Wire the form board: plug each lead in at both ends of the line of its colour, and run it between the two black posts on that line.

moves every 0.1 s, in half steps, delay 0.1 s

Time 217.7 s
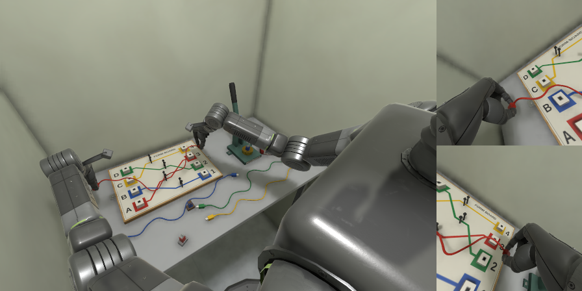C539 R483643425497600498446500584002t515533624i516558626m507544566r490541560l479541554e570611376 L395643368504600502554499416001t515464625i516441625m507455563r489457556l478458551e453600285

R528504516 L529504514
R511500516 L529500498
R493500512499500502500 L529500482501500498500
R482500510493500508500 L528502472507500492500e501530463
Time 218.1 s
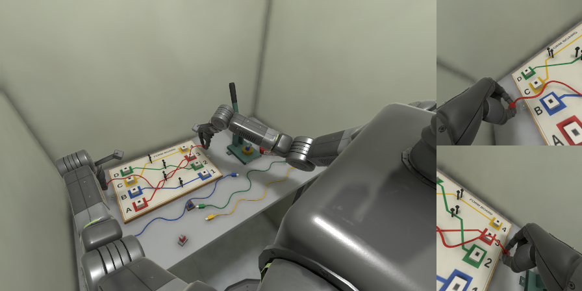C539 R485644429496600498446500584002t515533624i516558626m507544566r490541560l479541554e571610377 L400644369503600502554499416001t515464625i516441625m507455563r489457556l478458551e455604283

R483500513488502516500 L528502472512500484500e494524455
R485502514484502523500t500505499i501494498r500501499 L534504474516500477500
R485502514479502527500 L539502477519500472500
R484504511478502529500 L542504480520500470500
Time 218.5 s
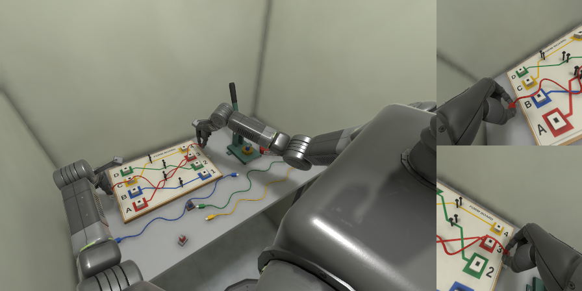C539 R480645432481597486446502584003t515533624i516557626m507544566r490542559l479541554e570610377 L409645364519597513554501416001t515464625i516441625m507455563r489457556l478458551e456611274

R482504510478502529500 L540504484519500472500
R483506506478502529500 L538506487519500472500
R484506504478502529500 L537506492519500472500
R485508503479502527500 L535506495521500473500
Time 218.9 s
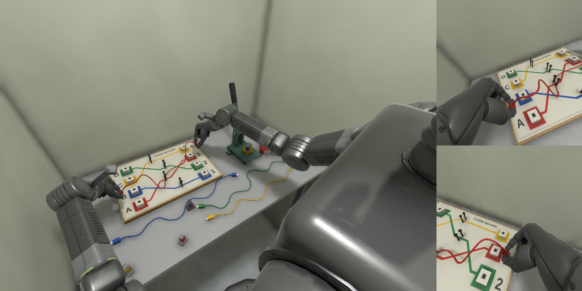C539 R476646433460587471447505585003t515533624i516557626m507544566r490542559l479541554e568610376 L418647362539588527554501416001t515464625i516441625m507455563r489457556l478458551e460616269

R486506504481504528500 L534508497521500473500
R487506499481504528500 L529510498518500473500
R489508496483502525500 L522508501517500475500e506506494
R490506497486502520500 L518506501514500480500e500502493
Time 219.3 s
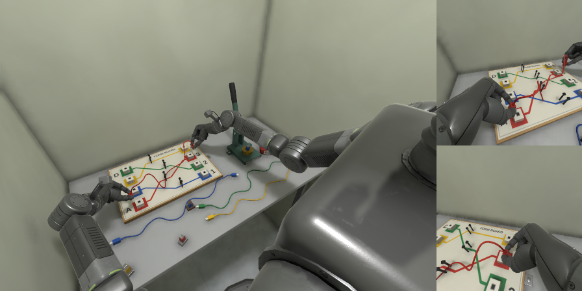C539 R472648433444572460447506585003t515533624i516557626m507544566r490542559l479541554e566611375 L424648362555574538555502416001t515464625i516441625m507455563r489457556l478458551e464619267

R493504496489502515500 L513506501511500485500e499502495
R494504494492500509500 L512504503506500490500
R496504495494500506500 L510504503504500493500
R498500496 L506500501
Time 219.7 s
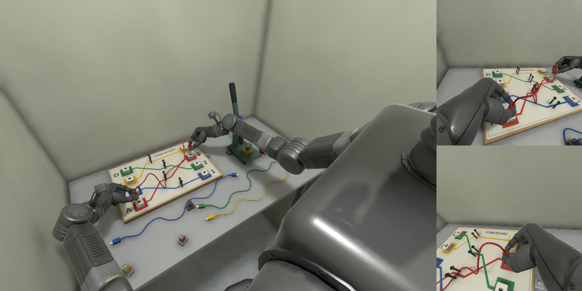C539 R470649432438565456447507585003t515533624i516557626m507544566r490542559l479541554e565611374 L427649363561567542555502417001t515464625i516441625m507455563r489457556l478458551e464619267

hold
R501498498
L501498498
hold
R500504500497498498500 L500504500498500499500i502514495
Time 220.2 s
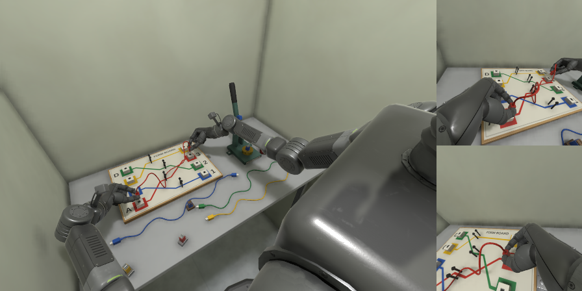C539 R470649432438564456448507585003t515533624i516557626m507544566r490542559l479541554e564611374 L427650363561567542555502417001t515464625i516441625m507455563r489457556l478458551e465620267

R498510499496498495500 L498510499499500497500
R498512499498498496500 L499512497
R501512498 L501510498
R501508498 L501508498
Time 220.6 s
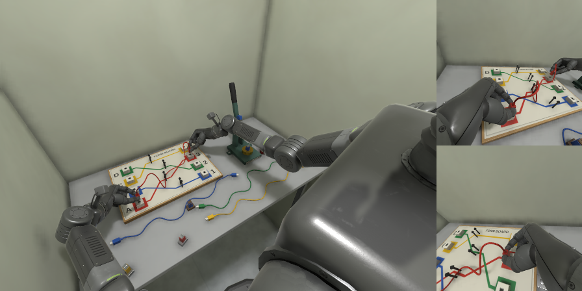C539 R469652432440565453447511584003t515533624i516557626m507544566r490542559l479541554e562609375 L427652363562566542555501417001t515464625i516441625m507455562r489457556l478458551e464619268

R501506498 L501506498e494496494
R501504498 L501506498e489496491
R501506498501500498500t501507498l500500499 L501506498499498502500e491496492
R499502497507498488500 L503504499491498511500
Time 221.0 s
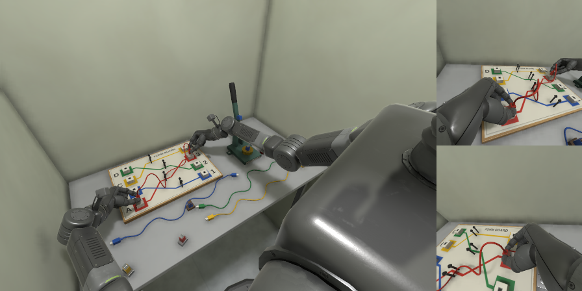C539 R469653432439565454447510584003t515533624i516557625m507544566r490542559l479541554e561608375 L427654363562566542555501417001t516464625i516441625m507455562r489457556l478458551e463619266

R498500496514496476500t500509498i501493498m500500499 L504500500484500523500
R498500496518496469500t500509497i501491497m500501498r499501498l500500499 L504500500481500528500
R498500496518496469500t500511497i502490496m500501498l500501498 L505500499478500529500
R498500496518498469500t500512497i502489496m500501498 L505500499478500529500
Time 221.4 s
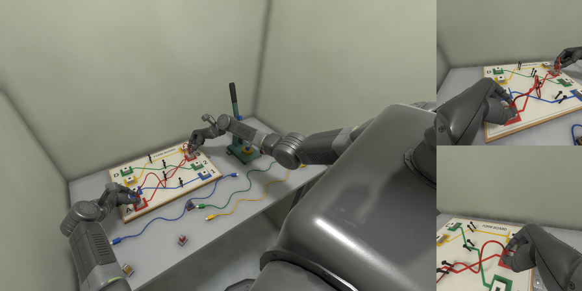C539 R469653432453578460446511584002t516534624i516557625m507545565r490542558l478541553e560606377 L427654364550579535556501417001t517464625i516441625m507455562r489457556l478458551e462619264

R498500496520496470500t500513496i502488495r500501499 L504500500480500530500t498487496
R499500495521496468500m500500499 L504500500480500530500
R499500495519496467500i502488496 L504502498478500529500
R498500496518496469500t500512496m500500499r500500499 L504502498477500531500
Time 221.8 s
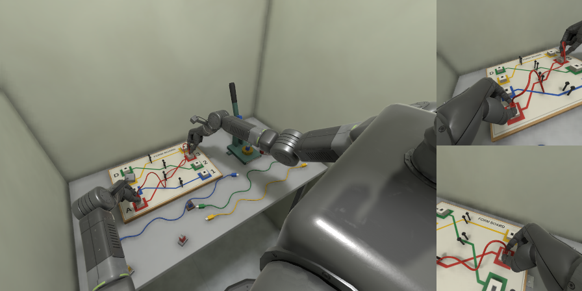C539 R469653432472592471447511584002t516534624i516557625m507545564r490543556l478542551e557603377 L427654364532592523555501417001t517464625i516441625m507455562r489457556l478458551e462618265

R499502497518496469500 L503502499479498532500
R499502497521496468500 L503504499480498530500
R501504498519500472500 L502506497481498528500
R506506497512512488500 L500508493494486515500
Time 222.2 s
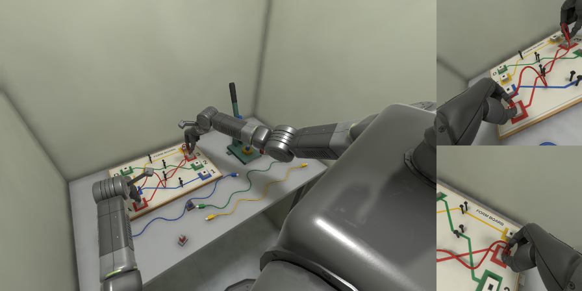C539 R468653432494598484446511584002t516534624i517557625m507545563r490543556l478542551e551599377 L428653364511599509556502417001t517464625i516441625m507455562r489457556l478458551e463618267

R511510497507524504500e522524494 L500510488507474504500
R513510498508528507500e520524493 L498512487508472502500
R511512497505522499500 L499512490501478505500e514510492
R504512500501496491500 L498512496493502505500e486492496
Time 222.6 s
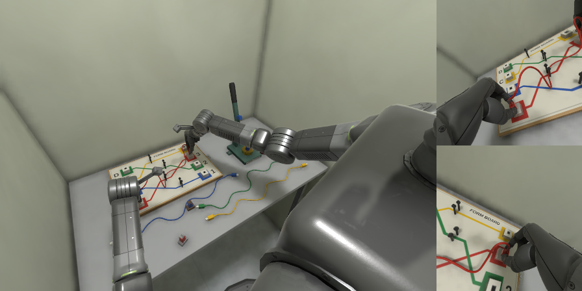C539 R469653431490599491460505592002t516534624i517557625m507545563r490543556l478542551e553603376 L428653364505599514568507427001t516464625i516441625m507455562r489457556l478458551e467621266

R501512503497470485500 L494512499485530503500
R500512504496458484500 L492512498483544502500
R502512504494456487500 L492514498486544501500
R508512502498464496500 L494514494496534500500t496487495
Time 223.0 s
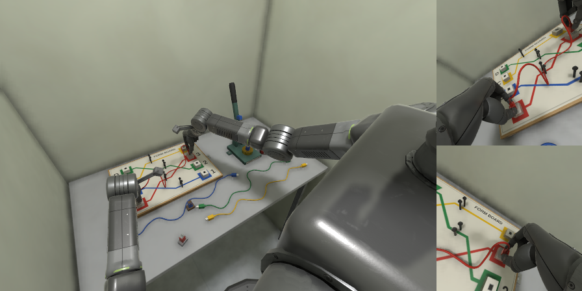C539 R468653431500599488442510581002t517534624i517557625m507545563r490543556l478542551e549597378 L428654364505600506550502414001t517464625i516442625m507455562r489457556l478458551e460616267

R511512502501480505500 L494512490504520498500
R513512498504512505500 L495512488506488501500
R513512498506536501500 L497512489503464506500
R510512499504530498500 L499514490500470504500
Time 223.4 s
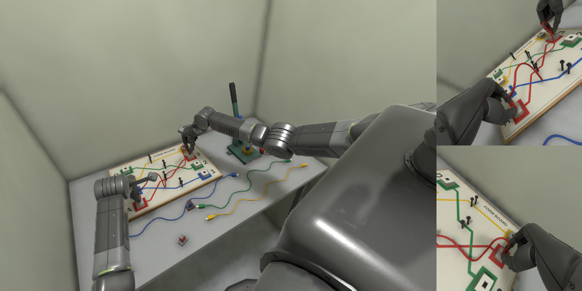C539 R468654431498599489439507579002t518534624i517557626m507545563r490543556l478542551e552601377 L428654364505600509547505412001t517464624i516441625m507455562r489457556l478458551e461618265

L498512492
R506514501499504497500 L497512494497496501500
hold
R509512501
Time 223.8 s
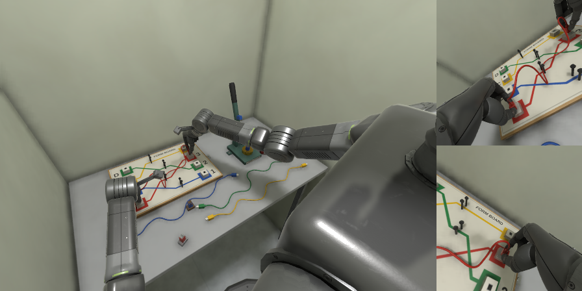C539 R468654431496599490446506584002t517534624i517557625m507545563r490543556l478542551e552601377 L428654364503599510555507417001t516464624i516441625m507455562r489457556l478458551e462619265

hold
hold
R513516501496500507500t499515495i502484494 L494516490500500496500t497484495i503517494m500500501r500500501
R517520503493500517500t500525490i504475488m500499501r500500501 L493520489506500490500t499475490i505526488
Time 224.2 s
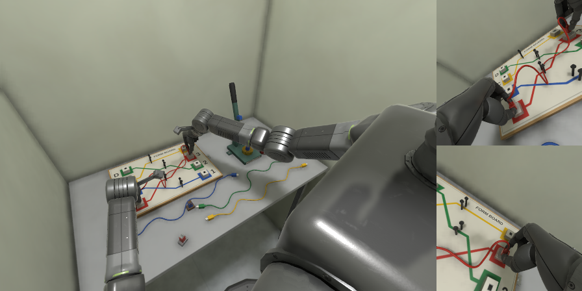C539 R468654431496599490446506584002t517534624i517557626m507545563r490543556l478542551e553602377 L428654364503599510555507417001t516464624i516441625m507455563r489457556l478458551e462619264

R520524505491500520500t501530487i505470484 L494522487510500487500t500469486i506531484
R519526504491500520500 L494524487509498489500
R514528499496500514500m500501499r500500499 L495528488507498495500r500500499
R512532495503502506500t501530486 L498532487506500501500m500500499
